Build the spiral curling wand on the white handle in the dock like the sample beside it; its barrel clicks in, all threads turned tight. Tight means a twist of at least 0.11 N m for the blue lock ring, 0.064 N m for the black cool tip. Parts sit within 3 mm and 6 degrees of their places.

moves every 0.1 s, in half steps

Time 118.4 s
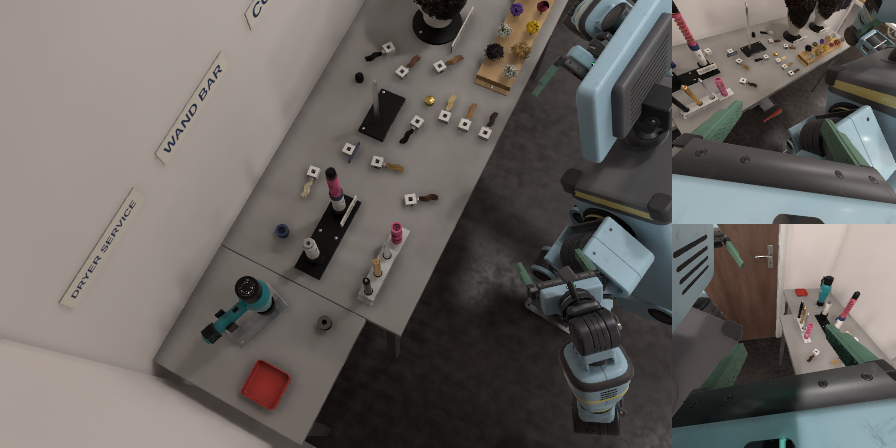C571 R585825418439539432421471554110e622864503 L575832338483561578597499522110e600867264

hold
R500496500 L500496500
R501484499e511474508 L501484499e506484497
R503468497e518454513 L501468499e508468497
R504454499501500501500e520442511 L503456500501500501500e507456496
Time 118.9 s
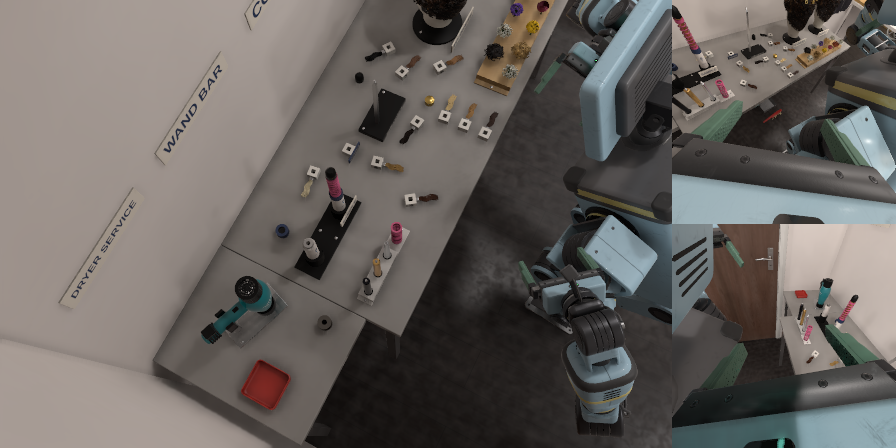C571 R586820417439539432421471554110e624858505 L576827337482560578597500522110e601863263

R501446501e517438508 L501448499e501448496
R500446500e514442506 L500448500e500448494
R499452499e513448504 L500452500e501450496
R500458500e513454504 L500458500e501456496
R500462500e513458504 L500462500e501460496
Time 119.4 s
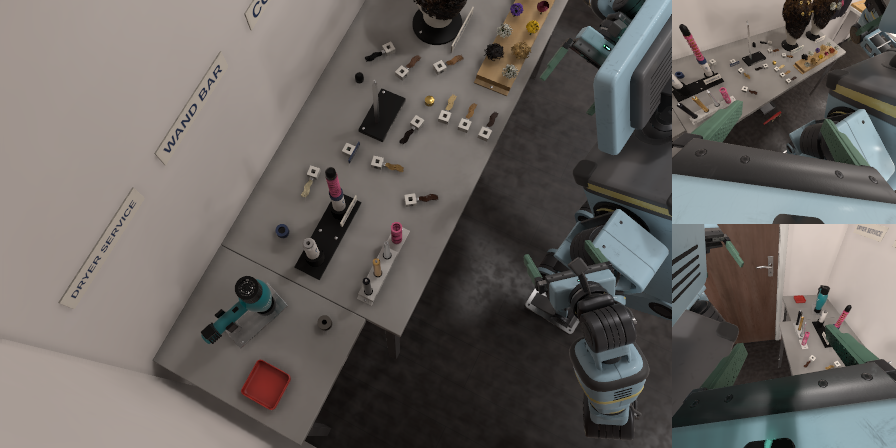C571 R586806417438540432421470554110e628843506 L576814337482560578597500522110e601850262

R500464500e513462501 L500464500e501462496
R500462500e514458503 L500460500e503458494
R500462500e517458503 L499462501e506458494
R499472501e521466504 L499470501e510462493
R497486503499500499500e520480506 L497484503499500499500e513474496
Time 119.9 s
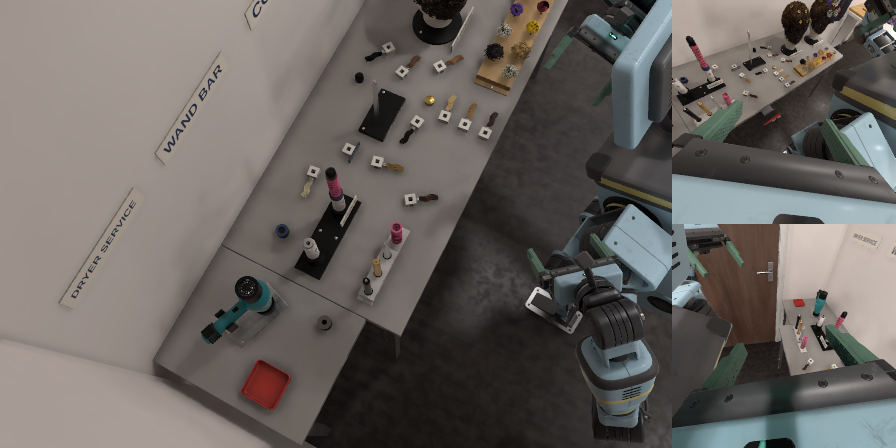C571 R586797417438539432421470554110e632832507 L576804337482560578597500522110e602839261

Re511494506
hold
R500498500
hold
hold
B501501503
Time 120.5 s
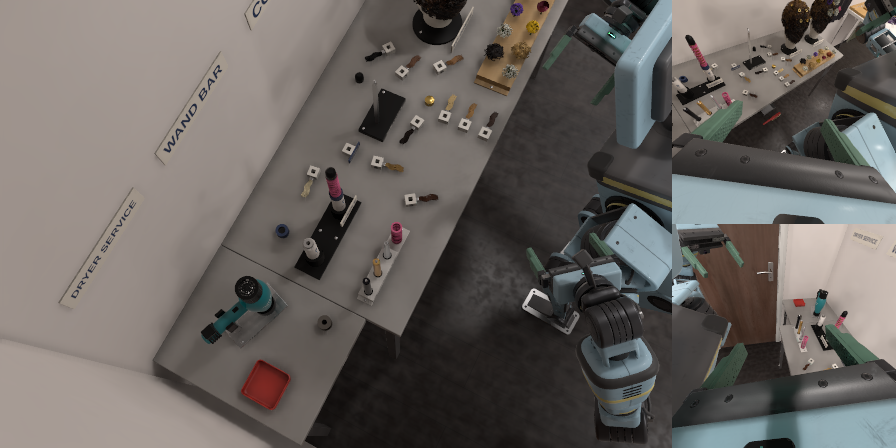C571 R585798418439540432421471554110e634831508 L575805338483561578597499522110e603837261

B506505511
B512511522
B518517534
B524523545
B528528554
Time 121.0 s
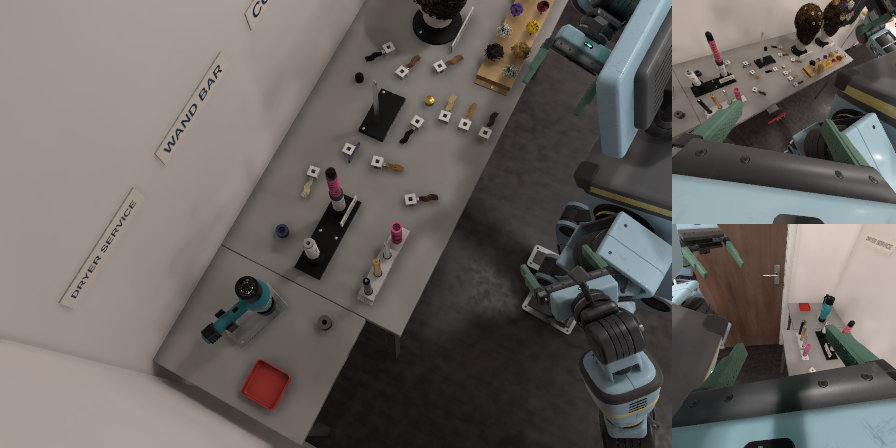C571 R573798409445539426416471546110e612831504 L571804329475561575595500532110e606837255

B532532562
B534535568
B536537573
B537538575
B538539575
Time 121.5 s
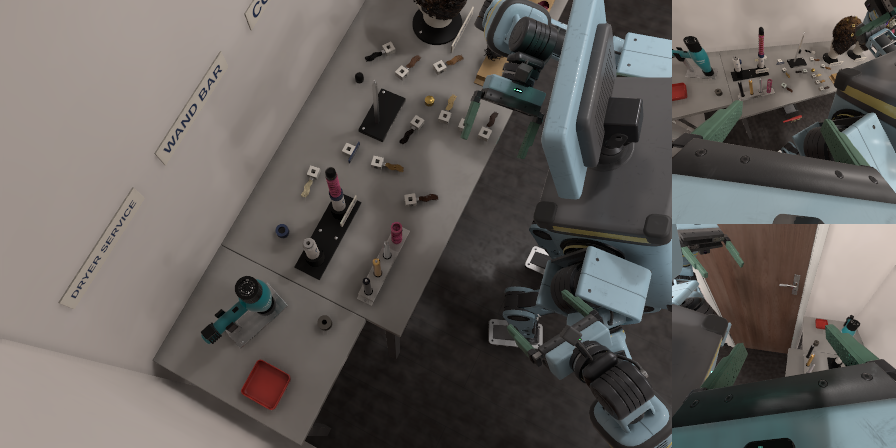C571 R543798381466540415407471523110e556831482 L561804303456561567583500555110e614837240

B537538573
B535535569
B532532564
B529529558
B525525549
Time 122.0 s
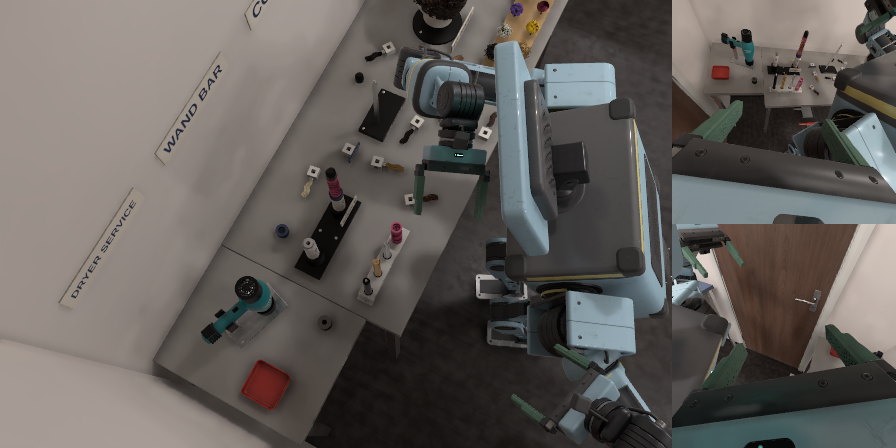C571 R521798347489540409404471499110e509831449 L559804276441561554567499574110e626837229

B520519539
B514513528
B508508516
R504498504
hold
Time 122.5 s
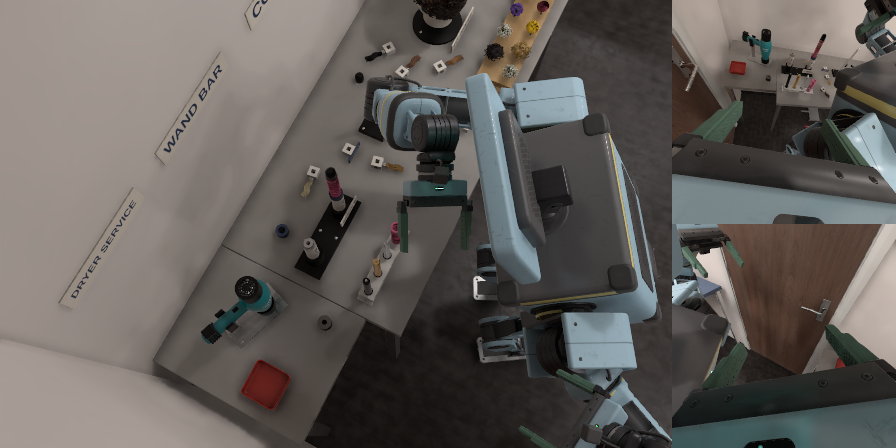C571 R516798333497540408405471490110e495831433 L560805266437561548560499580110e631837225

L501500501
hold
hold
hold
hold
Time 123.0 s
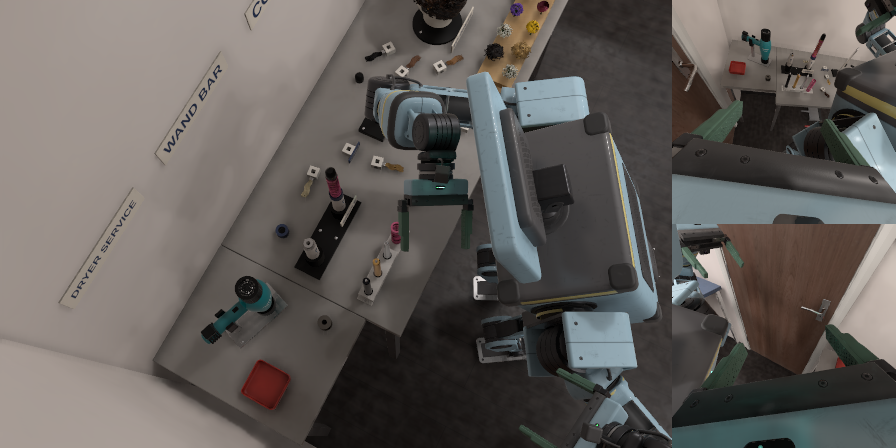C571 R516798334497540408405471490110e495831434 L560805266437561548560499580110e631837226

hold
R489504503500502500460 L490500499499502499460
R475508506501502499460 L477498497499506499460
R452516511503504497460 L459498499497512497460
R432524517503508497466 L442502502496516496460
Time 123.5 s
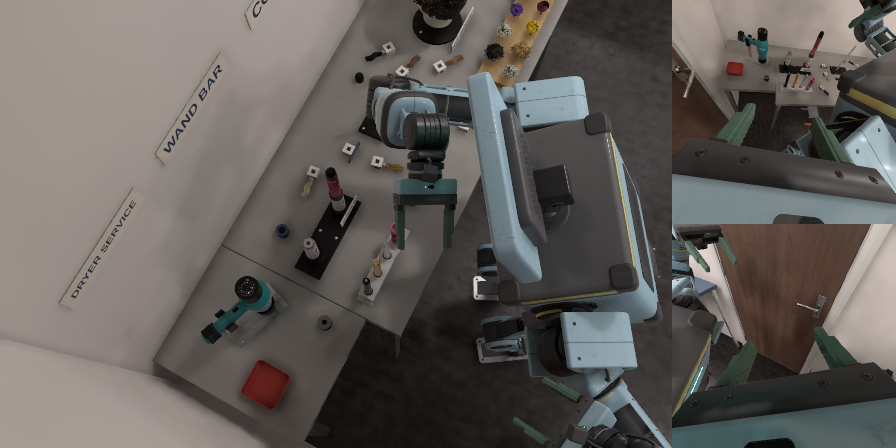C571 R509800336495541409404472493074e495833436 L554804266441563551565500576070e627834223

R412530523504510496500 L427512512493522493465
R403532524506510497500 L422522521493526493500
R401536526506510497500 L424532531493528493500
R403540527506512494500 L429538540493528493500
R404544529506512494500 L437544547491526494500
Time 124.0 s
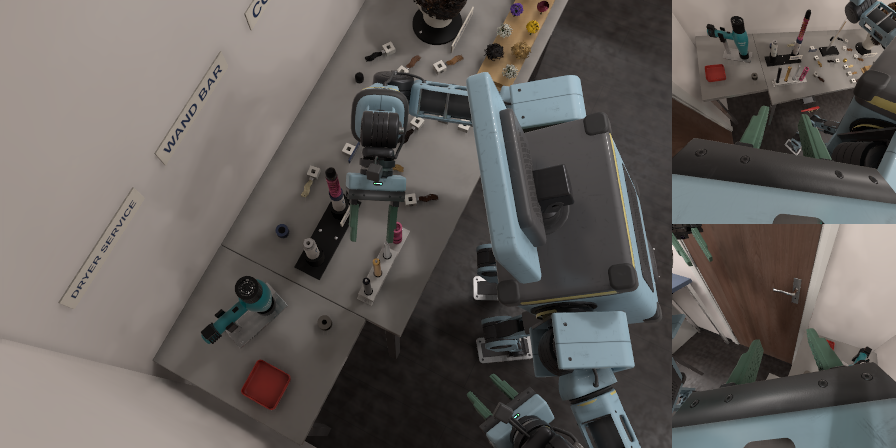C571 R482810343488546412403477501062e498841443 L534812274459570559582499557042e606826213

R405544530504512496500 L442548550491524494500
R407548531504514496500 L446550551490524496500
R407550531506514494500 L448552553492524497500
R408554533506514494500 L449554554492524497500
R412556534506514494500 L454556555492524497500
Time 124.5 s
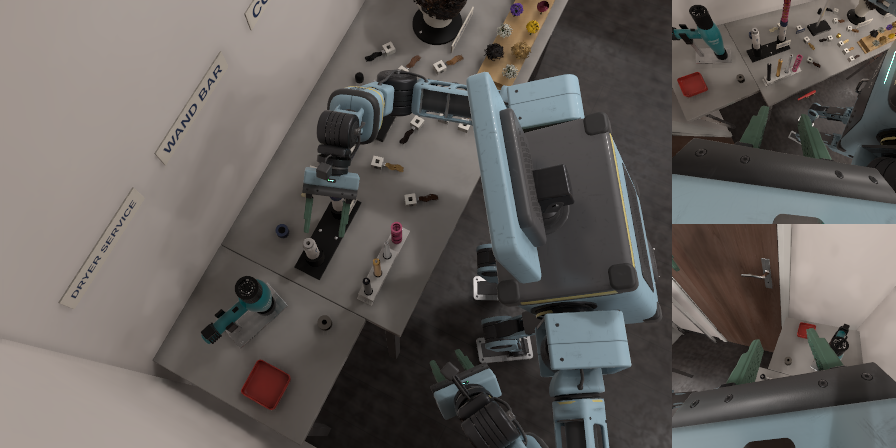C571 R457824352480551416403481512062e500847446 L519826288476577560593500537042e580825209

R417562536506514494500 L455556557492524497500
R420564536506514494500 L458556557492522497500
R422568538506514494500 L459558558492522497500e398518523
R427572540504514493500 L459558558490522499500e407516526
R434576541504516493500 L461558560492522500500e408524533
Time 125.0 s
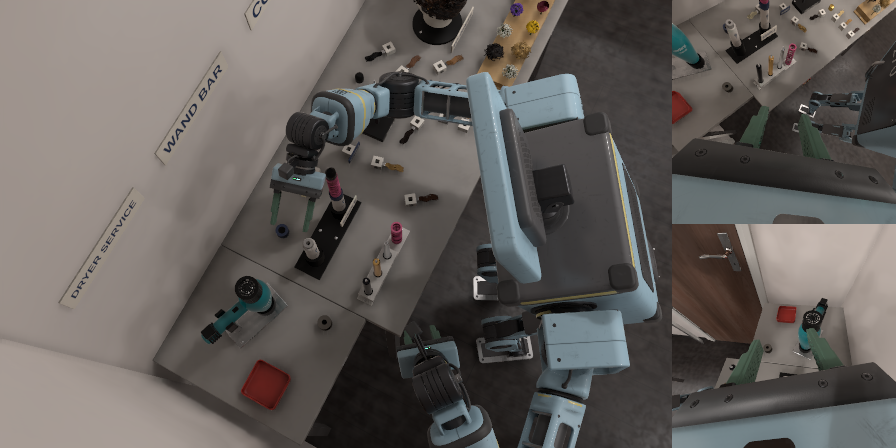C571 R436842362473556422404486523062e502851448 L508842304491582556599500516042e552830214

R439580541506516494500 L462558558492520500500e412526540
R446586543506516491500 L463560560492520500500
R452584543504514493500 L463558560492522500500
R458592545504514493500 L465562558492522500500
R465594544504516493500 L465560558493520501500
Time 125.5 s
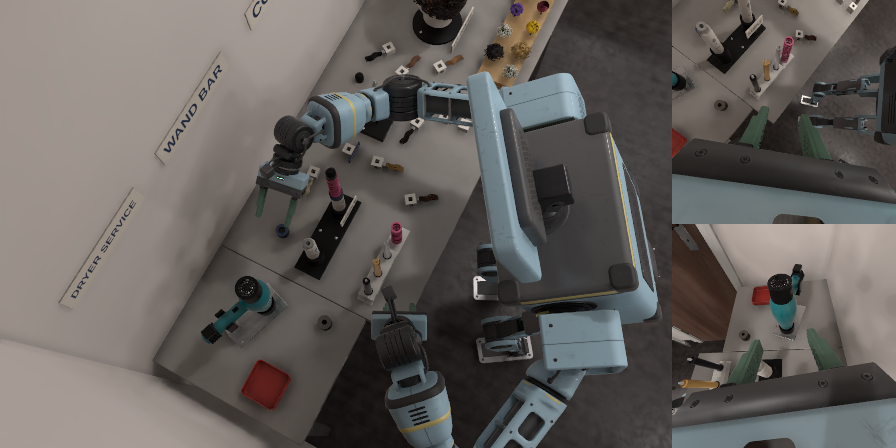C571 R423866374467562429407492536062e504858449 L498858320502586550600500496042e530838226

R473596544504516493500 L466560560493520501500
R480598545504514493500 L468560561490520501500
R490598547504514493500 L468558561492520503500
R499600544503514492500 L468560561492520503500
R506600542503512492500 L469560560493520501500e455516565
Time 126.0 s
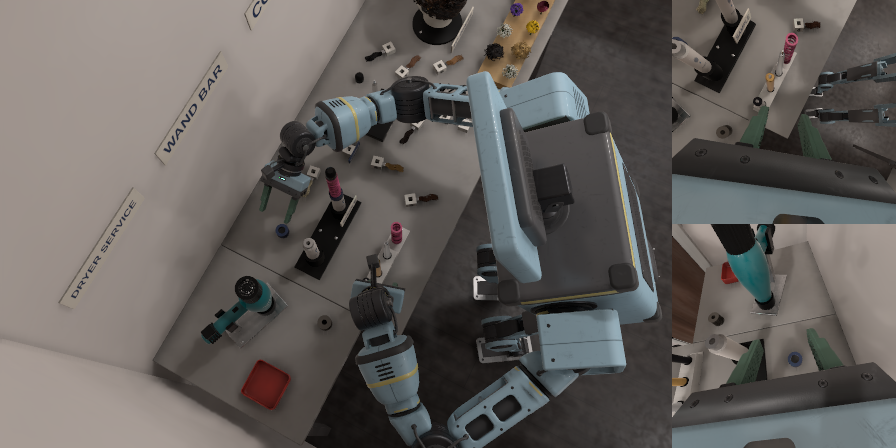C571 R420893386463567435412497547062e510867452 L489875336511590542597499476042e514845244

R509598542503512494500 L469560560494518503500
R513588538503510494500 L470552552493516504500
R514572531501508496500 L476544544494516503500
R510552521501506496500 L483532531497512503500
R507534513500504497500 L489522520497506503500
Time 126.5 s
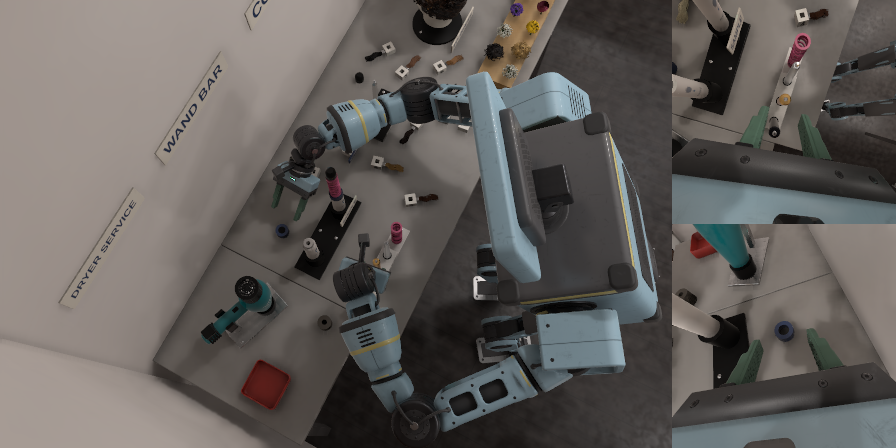C571 R423913395461569439416500554062e517875456 L483887348514592536593500463042e506849259

R503514506 L496508510499502501500
R501506501501502499500
L500500500
hold
hold
R500498500
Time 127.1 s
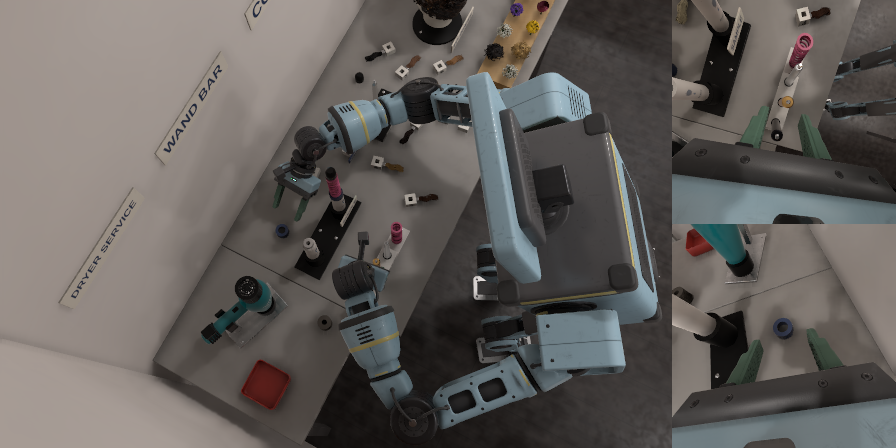C571 R423914395461570440416500555062e517875456 L482887349514592535593500463042e506849261

hold
hold
R499506496 L503506503
R497512492 L506512506
R493522484 L507524510
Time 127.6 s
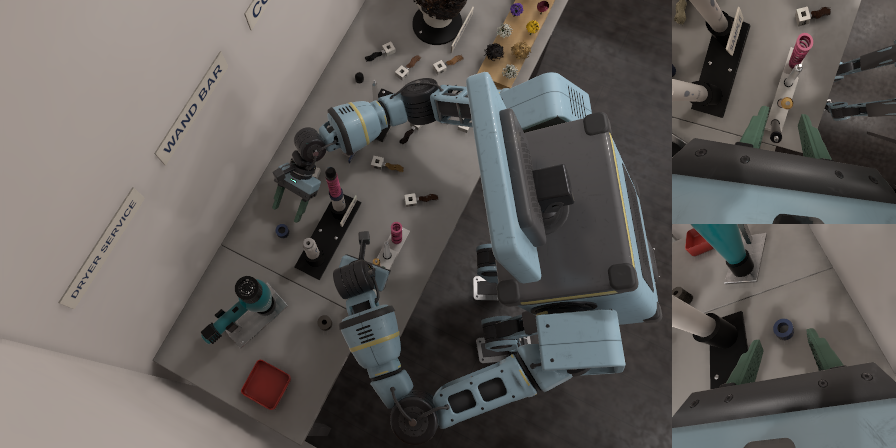C571 R423915394461570440416500555062e517875455 L483889350514592535593500463042e506850261

R489528480 L509532514
R486534472 L510542518
R483536469 L510546518
R483532472 L507544516
R486524477 L504534513
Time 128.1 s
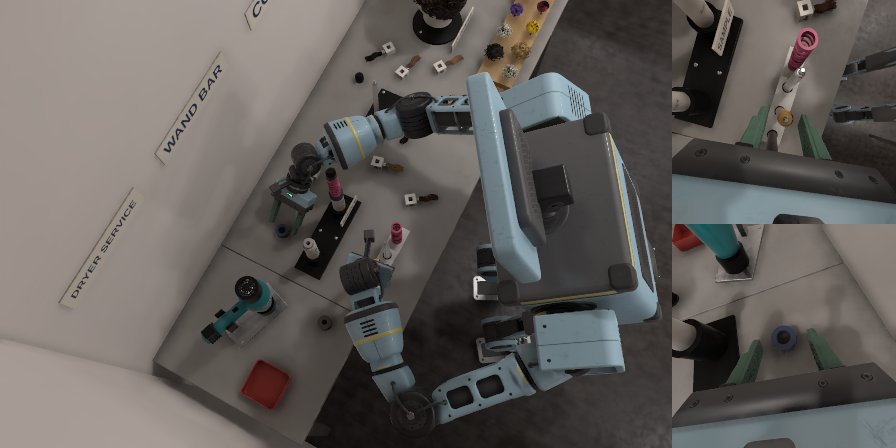C571 R419924387461570440416500554062e513877446 L485899354514592535593500463042e506856264

R490516484 L503522508
R494510492 L503514506
R497504497
hold
hold
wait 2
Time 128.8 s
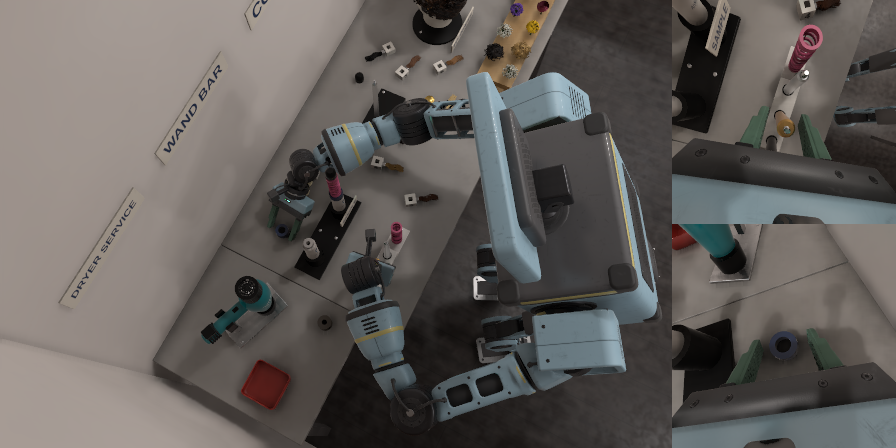C571 R418926385461570440416500554062e512877442 L486903355514592535593500463042e507857265

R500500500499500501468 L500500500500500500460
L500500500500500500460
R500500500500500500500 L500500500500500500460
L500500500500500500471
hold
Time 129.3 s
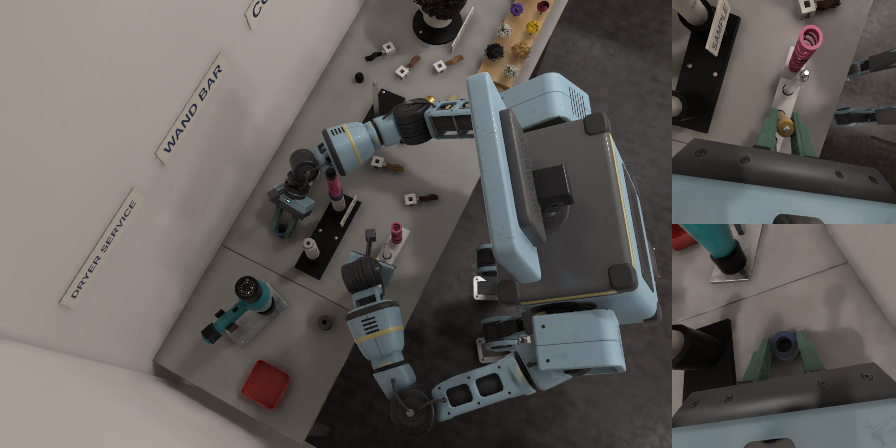C571 R418926385461570440416500554035e512878442 L486903355514592535593500463018e507857265

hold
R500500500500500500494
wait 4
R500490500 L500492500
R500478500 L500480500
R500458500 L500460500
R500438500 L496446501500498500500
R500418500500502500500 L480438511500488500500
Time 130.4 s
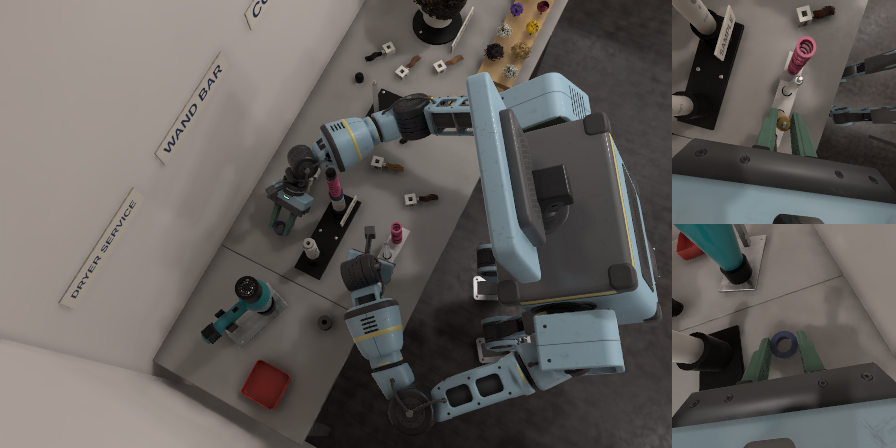C571 R418918385461569440416500555036e512875446 L485895355514592535593500463019e505854265

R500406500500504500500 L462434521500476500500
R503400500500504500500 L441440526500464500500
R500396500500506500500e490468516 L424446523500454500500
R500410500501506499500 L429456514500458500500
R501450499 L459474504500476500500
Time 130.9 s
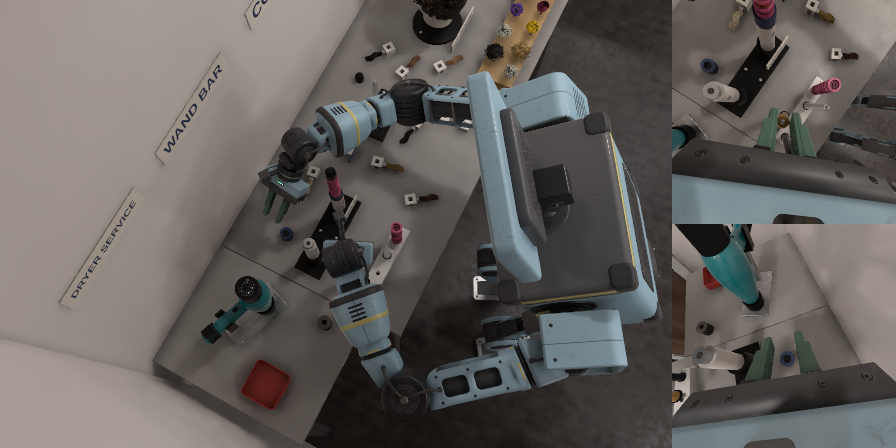C571 R418891385457570442419500559029e509867451 L470880361502592538600500495018e501845272

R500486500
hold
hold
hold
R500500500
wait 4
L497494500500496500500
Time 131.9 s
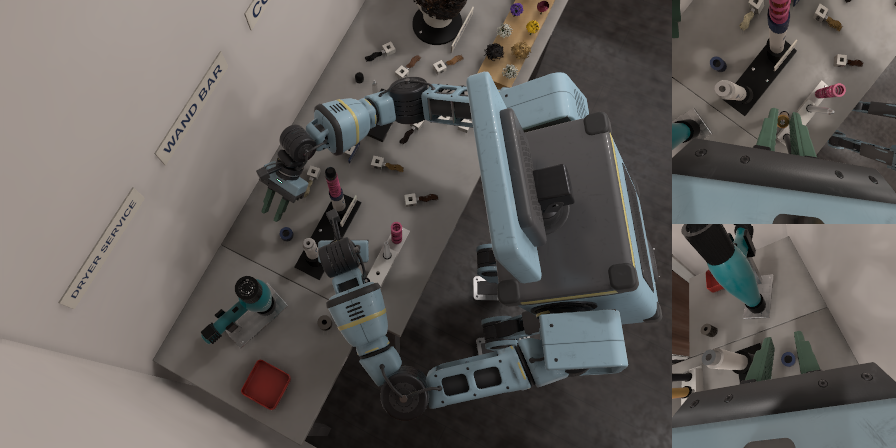C571 R418890385458570442419500559029e509866451 L468879361501593538600500498018e501844272

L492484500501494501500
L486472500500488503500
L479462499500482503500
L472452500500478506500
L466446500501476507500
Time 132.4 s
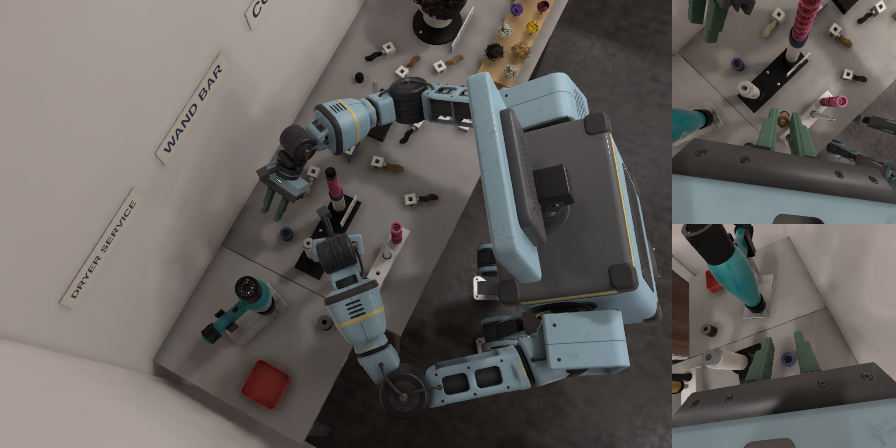C571 R418890385458570442419500559029e509866451 L463869361492592538599503514018e500839273

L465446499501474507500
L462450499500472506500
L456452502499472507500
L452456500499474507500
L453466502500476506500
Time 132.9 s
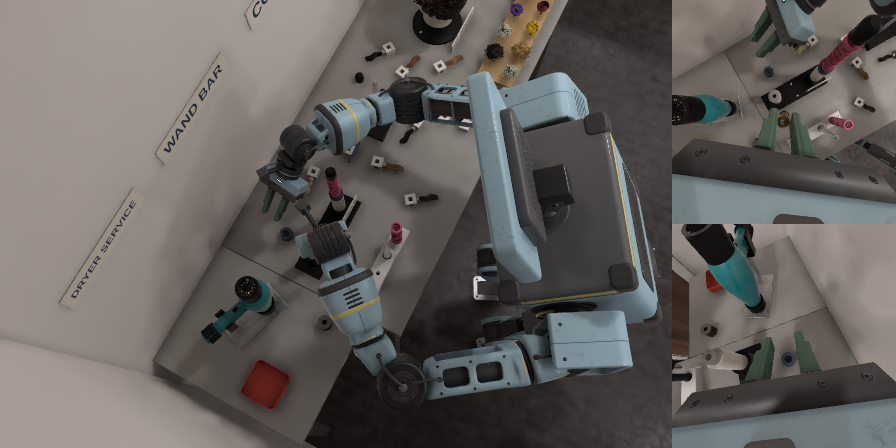C571 R418890385458570442419500559029e509866451 L451856360477591534592509538018e499830277

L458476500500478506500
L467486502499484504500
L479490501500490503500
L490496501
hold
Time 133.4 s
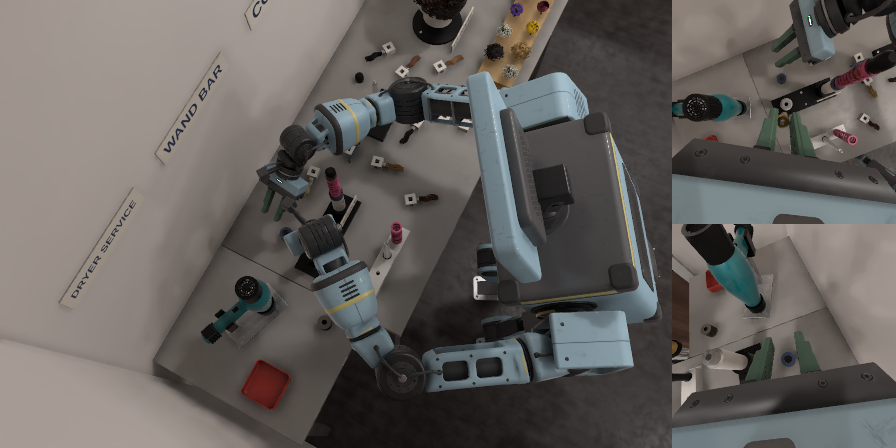C571 R418890385458570442419500559029e509866451 L445853361471591531587511547018e498827281

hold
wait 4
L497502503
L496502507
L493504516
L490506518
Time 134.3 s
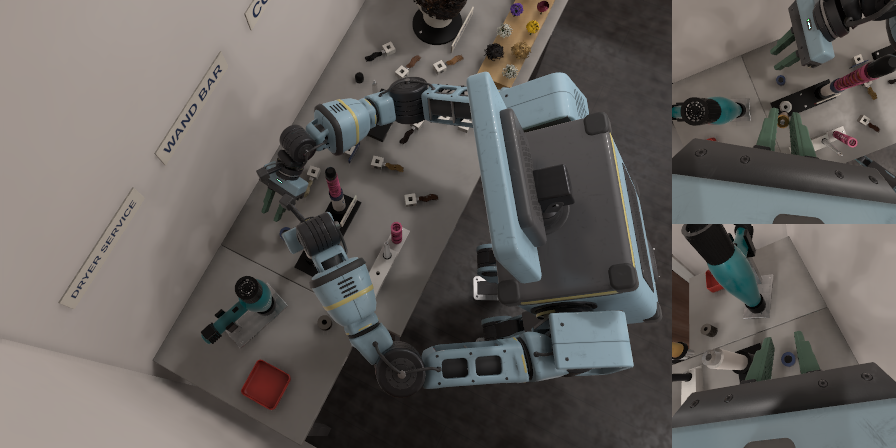C571 R418890385458570442419500559029e509866451 L444854363471591531587511547018e498827283

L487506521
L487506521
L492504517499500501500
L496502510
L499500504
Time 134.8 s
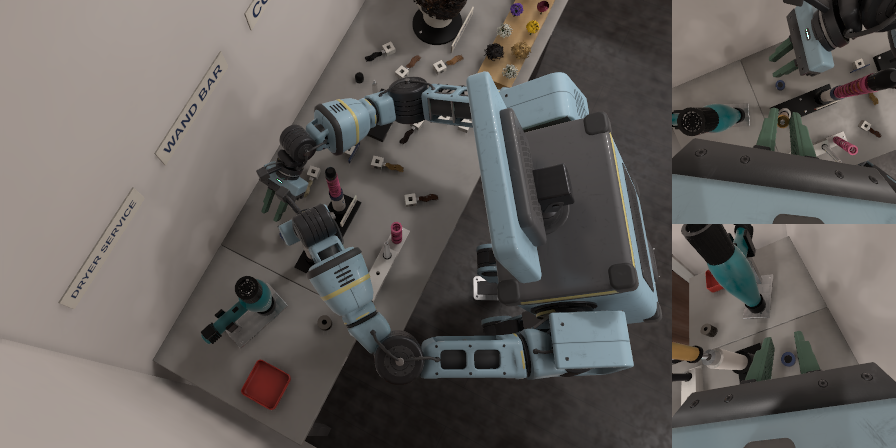C571 R418890385458570442419500559029e509866451 L441856367471591531587512547018e498827289

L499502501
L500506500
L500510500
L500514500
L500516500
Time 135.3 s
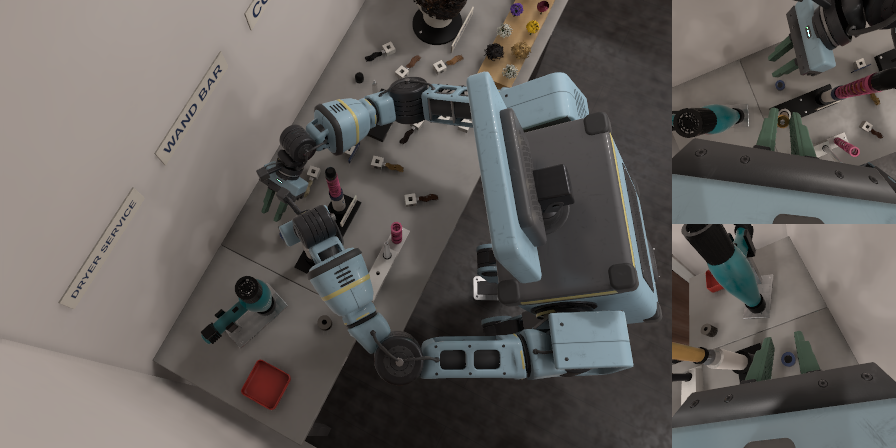C571 R418890385458570442419500559029e509866451 L441858367471590531587512547018e497828288

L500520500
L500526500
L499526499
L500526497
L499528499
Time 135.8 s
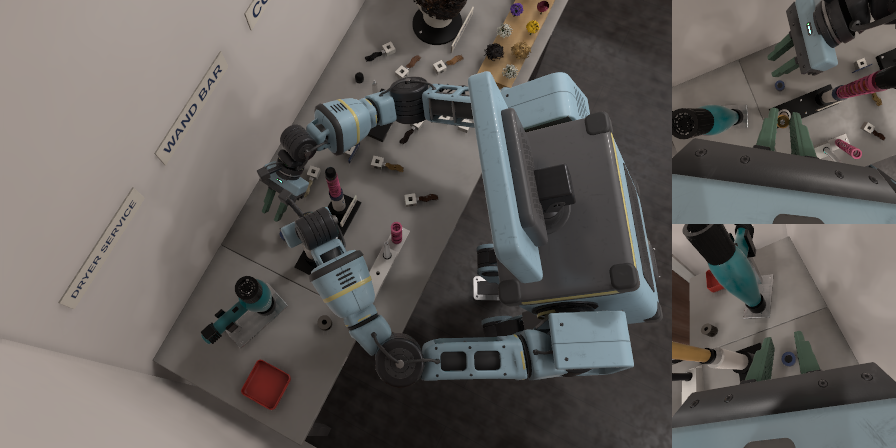C571 R418889385458570442419500559029e509866451 L442860367470590532587512547018e498830288

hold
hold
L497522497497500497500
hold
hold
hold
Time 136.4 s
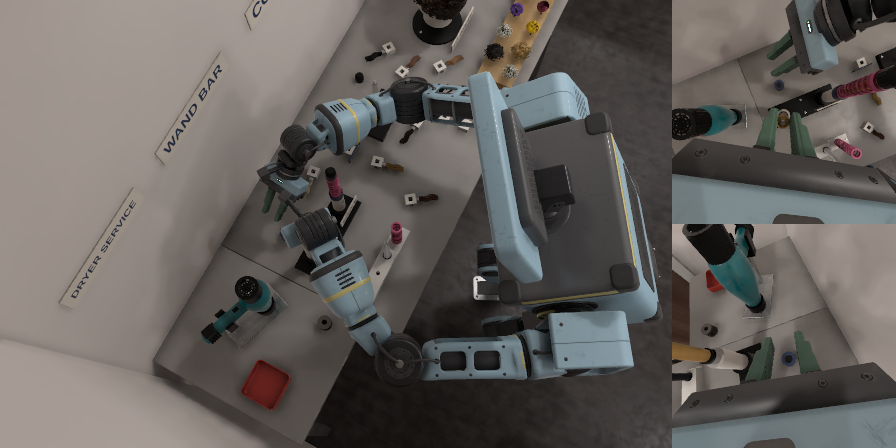C571 R418890385458570442419500559029e509866451 L441861368471590532588512547018e497830288

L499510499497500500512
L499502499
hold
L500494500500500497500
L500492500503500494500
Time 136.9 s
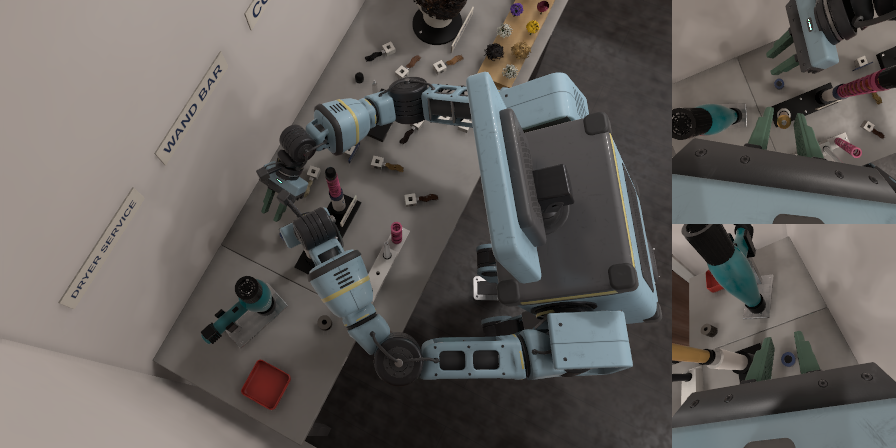C571 R418890385458570442419500559029e509866451 L441861367472591531588510547030e497830288

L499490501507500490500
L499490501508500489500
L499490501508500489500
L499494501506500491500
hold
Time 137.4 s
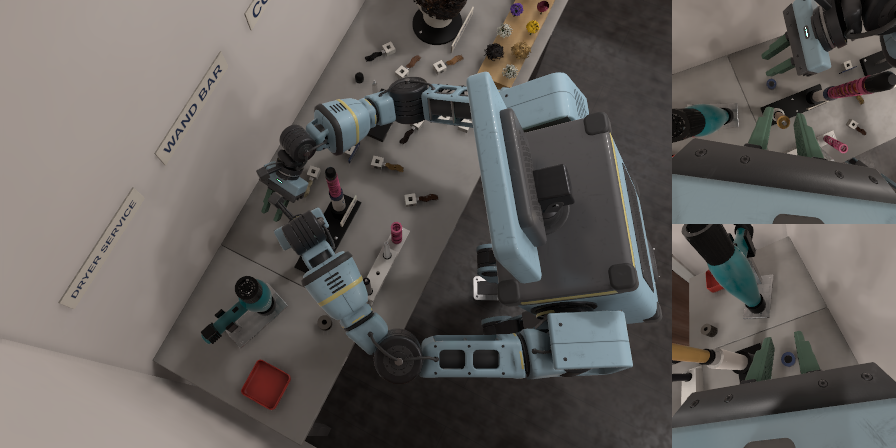C571 R418890385458570442419500559029e509866451 L441858368480591537588500547030e497830290

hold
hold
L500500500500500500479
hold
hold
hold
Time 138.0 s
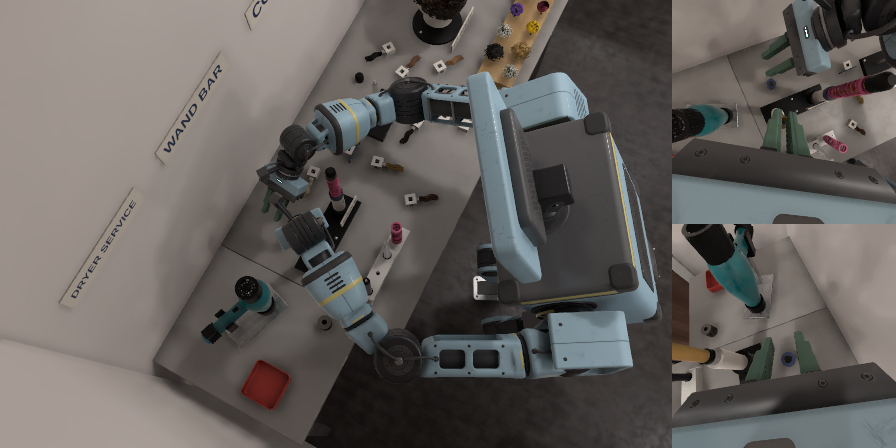C571 R418890385458570442419500559029e509866451 L441858368480591537588500547008e497830290

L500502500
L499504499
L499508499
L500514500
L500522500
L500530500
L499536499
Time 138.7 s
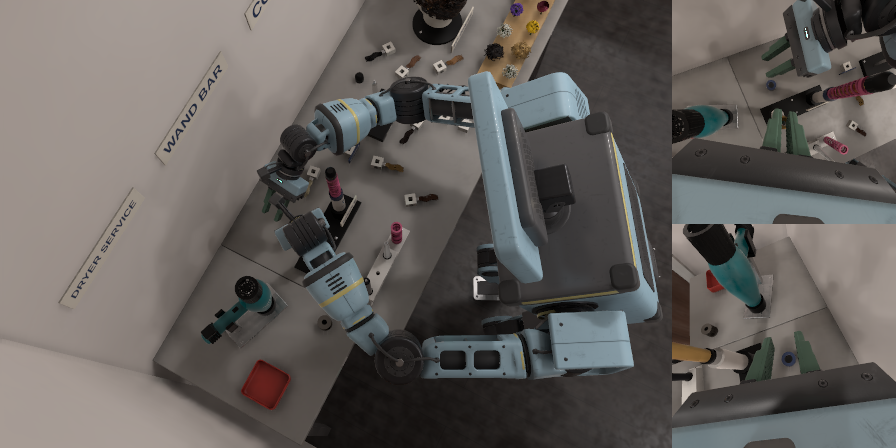C571 R418889385458570442419500559029e509866451 L441859368479590538588500547008e497830289

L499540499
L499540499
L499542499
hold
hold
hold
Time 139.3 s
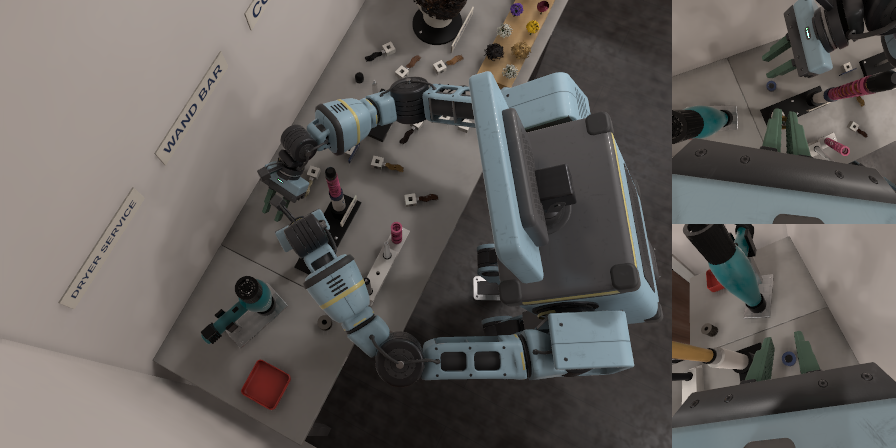C571 R418890385458570442419500559029e509866451 L441860368479590539588501547008e497831288

hold
R496500501500500500533 L500520500494500494540
L500500500494500494540
R497500500 L499496501497500497540
L500494500500500500531
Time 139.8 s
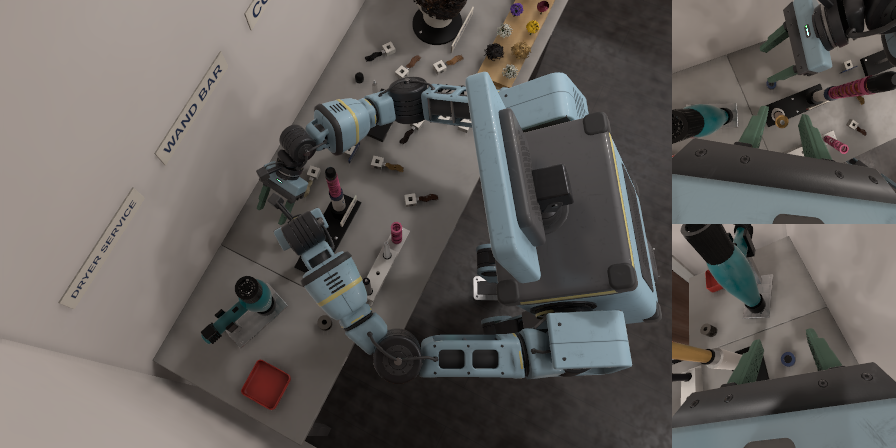C571 R418890385458570442419500559062e509866451 L441859368480591537588500547051e497830290

R501504501 L504488496
R503512506500498500500 L504480490
R506524511500496500500 L506464486
R509532514500496500500 L510452479
R510538516500494500500 L514450463506502503500
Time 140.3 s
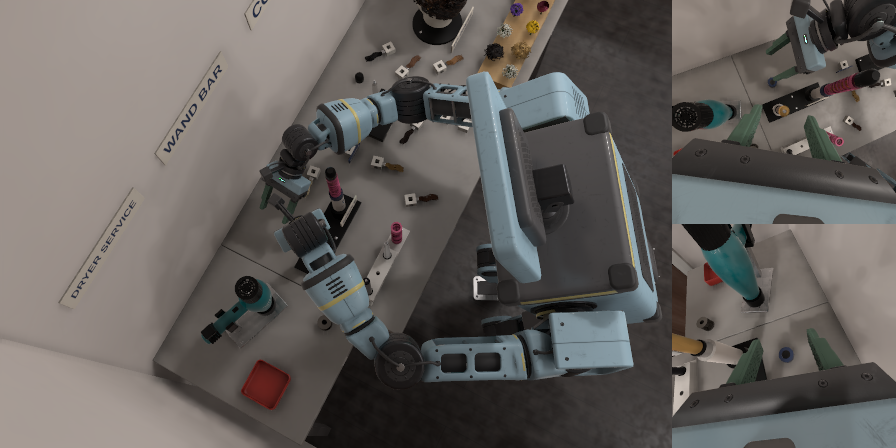C571 R419895387459570441418500557062e511867453 L443850364480591537588500547060e498826287

R511542517500492500500 L513464450511504506500
R514548517500492500500 L507512448521508510500
R516546515500492500500 L500562458530512513500
R516548515500492500500 L497590469534512514500
R516544515497494500500 L497594480535512515500
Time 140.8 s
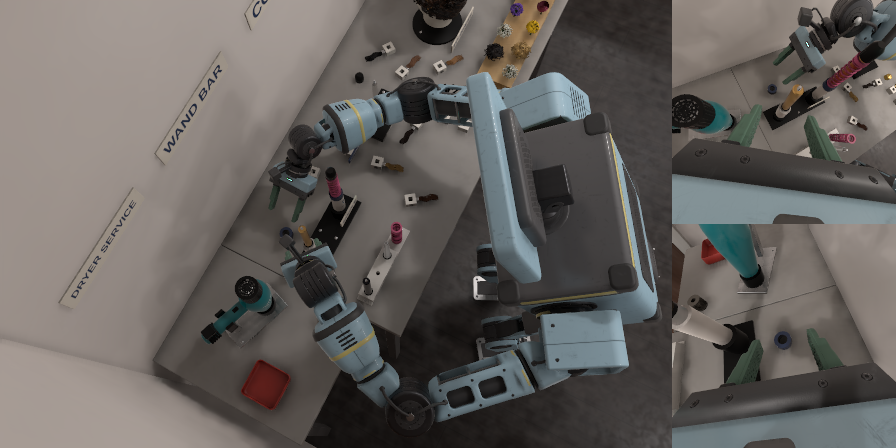C571 R423907392464570438414500550062e515872455 L444861353475576560592500539060e502840265

R517542514499494499500 L499598490535514515500
R516536510500494500500 L497598497537514514500
R511526506 L497600503537512511500
R507516504500498500500 L497600506537512511500
R504506501 L500596511537512511500
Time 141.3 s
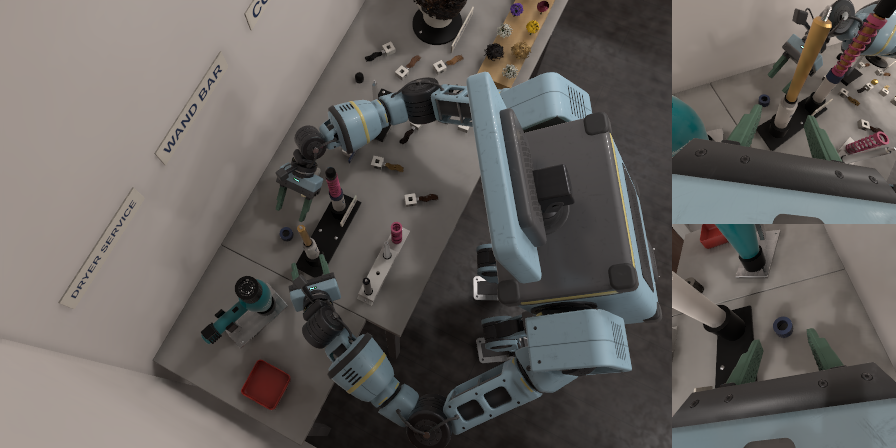C571 R426914394466569437412500547062e518875456 L443887353477549584596500527060e514868259

L500596514535510510500
L500586514531510508500
L501574513525508508500
L500552511518506507500
R500500500 L501532507511504503500
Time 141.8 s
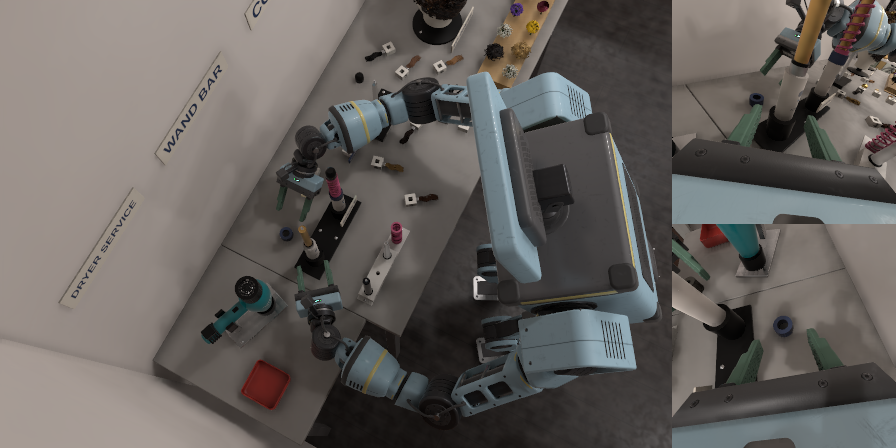C571 R426914394466569437412500547062e518875456 L443906356481525595598500519060e523886270

L500514503
hold
L501500501500502500500
hold
L499500501500500500500
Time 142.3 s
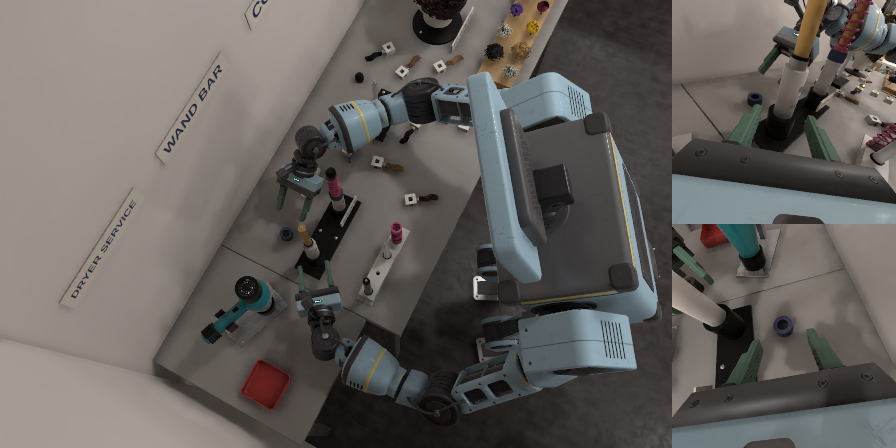C571 R426914394466569437412500547062e518875456 L444907356483524595598500518060e523887272

hold
L500500500
hold
hold
hold
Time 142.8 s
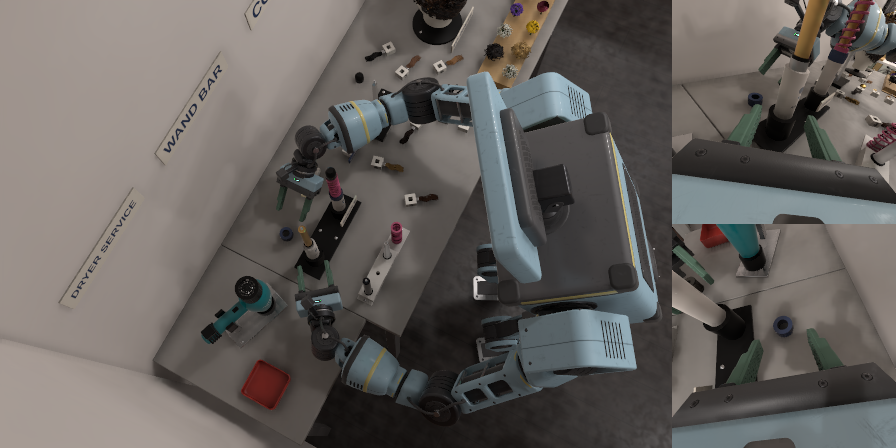C571 R426914394466569437412500547062e518875456 L444907357482524595598500518060e523887272

hold
hold
hold
hold
hold
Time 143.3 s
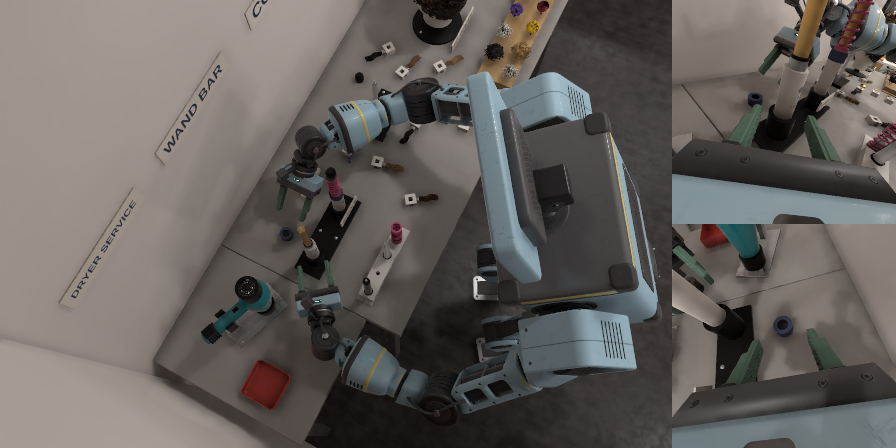C571 R426914394466569437412500547062e518875456 L444907357482524595598500518060e523887272

hold
hold
hold
hold
hold
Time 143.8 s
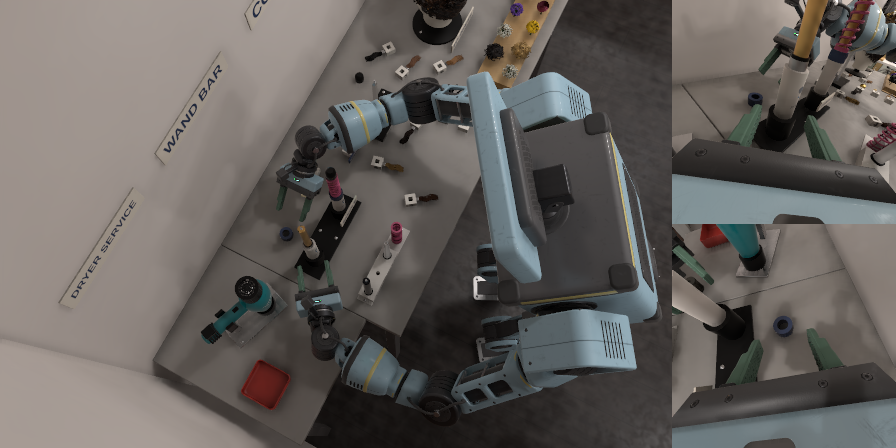C571 R426914394466569437412500547062e518875456 L444907356482524595598500518060e523887272

R499506496 L500500506
R496512490 L500500511
R491520480 L500498520
R489526475 L499498527
R487534468 L496500538
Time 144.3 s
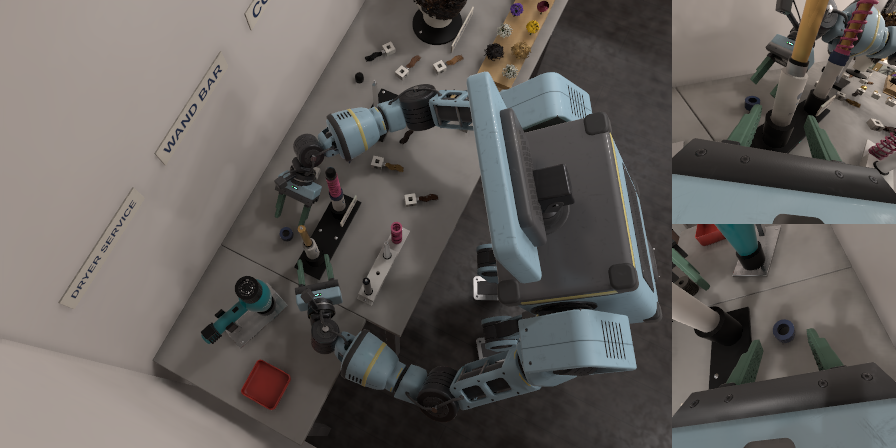C571 R425919389466569436412500547062e516877452 L443907361482524595598500518060e522887274

R483538466 L493500547
R483534469 L493498544
R487526476 L493500533
R493516484 L496500521
R496510490 L499500513
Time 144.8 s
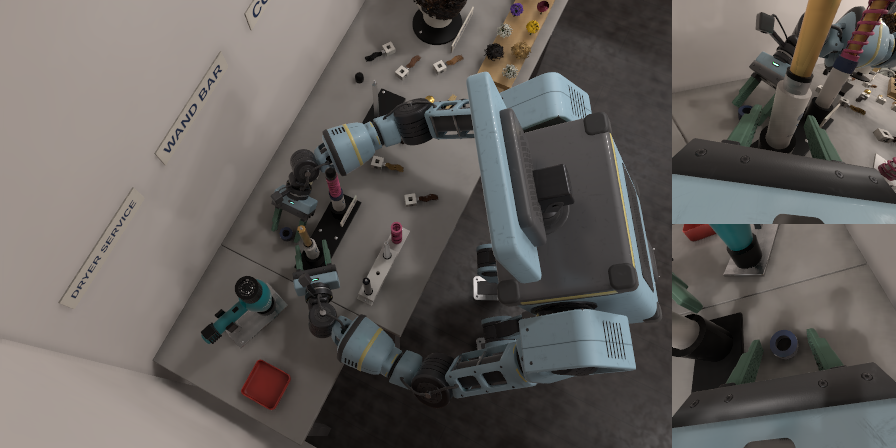C571 R421926383466569437412500547062e513878443 L442907370482524595598500518060e519886282

L499500507
R499502499 L500500503
hold
hold
hold
R500500500500500500468 L500500500500500500460
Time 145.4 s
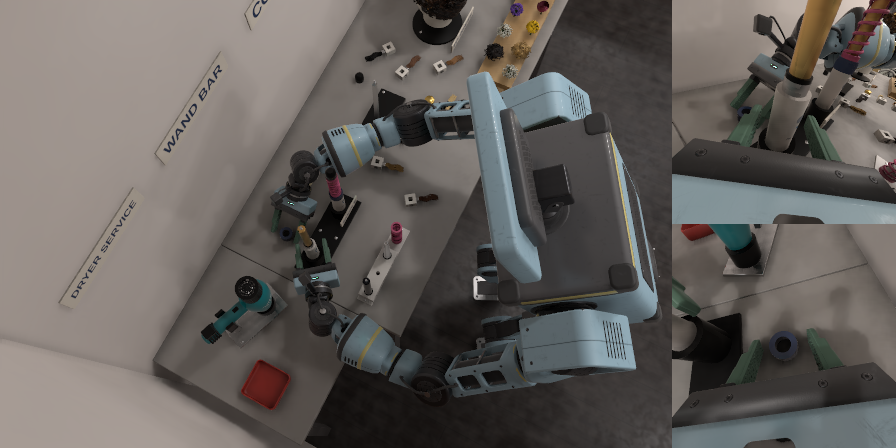C571 R421927382466570437412500547062e512878442 L442907371482524595598500518060e519886283

L500500500500500500460
L500500500500500500460
L500500500500500500460
L500500500500500500490
L500500500500500500490
R500500500500500500494 L500500500500500500490
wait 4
R500490500
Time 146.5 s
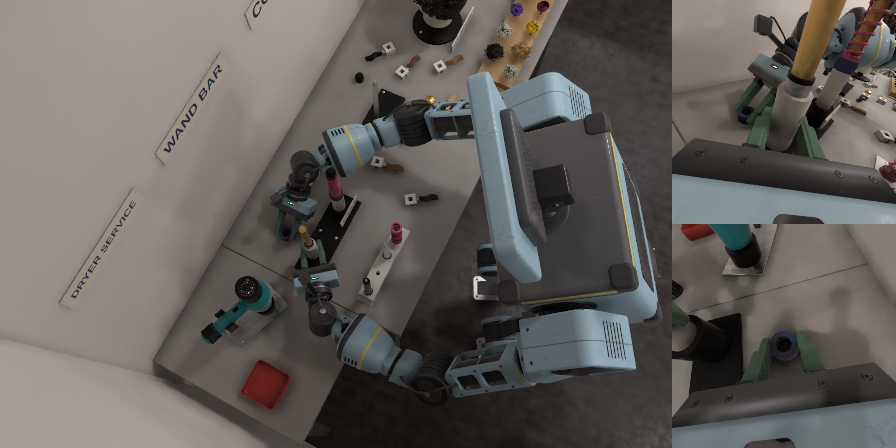C571 R421927383466570437412500547035e512878442 L442907371482524595598500518033e519886283

R500478500
R500460500
R501442501
R499422501500502500500
R500410500499504499500
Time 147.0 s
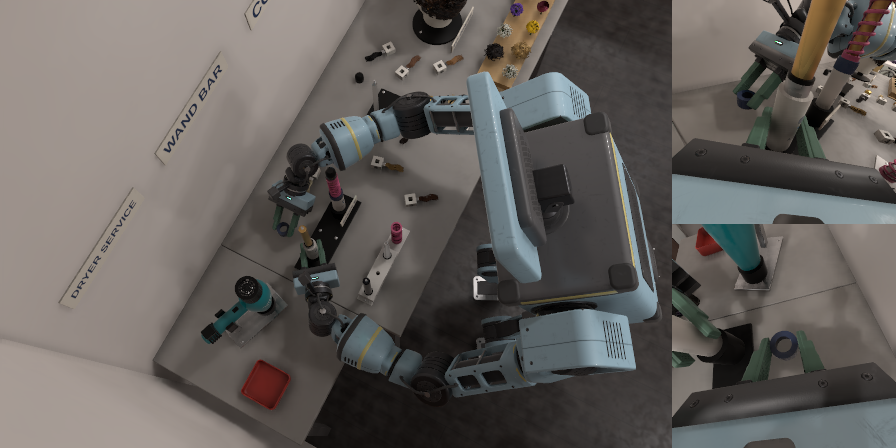C571 R421914383465570437412500548035e512874446 L442907371482524595598500518033e519886283

R497402500500506500500
R497402500500508500500
R496398499500508500500
R496398501500508500500
R496398501500508500500
